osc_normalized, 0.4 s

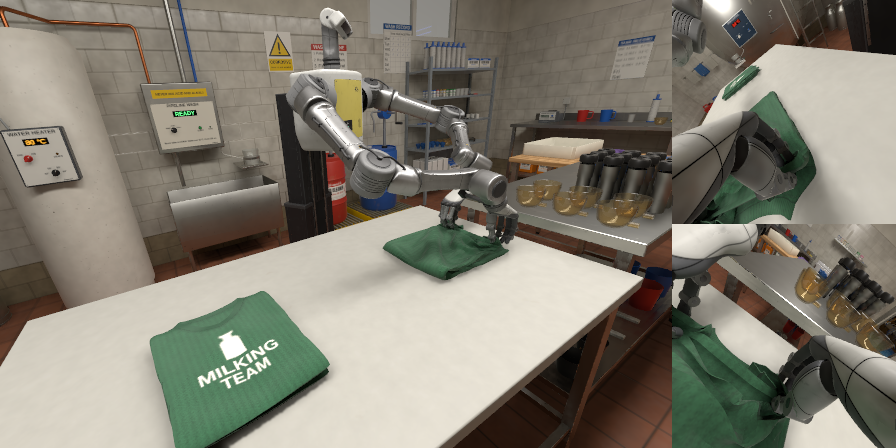R 684 -77 859, -1 -1 -100, 49 87 -2, 16, tips 16 34 134, 25 67 135, 6 67 135, -11 67 131. L 520 18 859, -1 -1 -100, 49 87 -2, 17, tips 16 -34 134, 25 -67 135, 7 -67 136, -11 -68 131. Base. Camera 696 -1103 1308, -48 79 -37, 87 50 -7

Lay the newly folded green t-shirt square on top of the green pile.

[0.015, 0.027, -0.002, 0.062, -0.047, 0.001, 0.50, -0.006, -0.018, -0.001, 0.000, 0.025, 0.000, 0.000, 0.028, 0.000, 0.000, 0.034, 0.000, 0.014, 0.029, 0.000, 0.068, -0.044, -0.001, 0.50, -0.003, 0.024, -0.001, 0.000, -0.022, 0.001, 0.000, -0.022, 0.000, 0.000, -0.021, 0.000, 0.000, 0.000, 0.000]
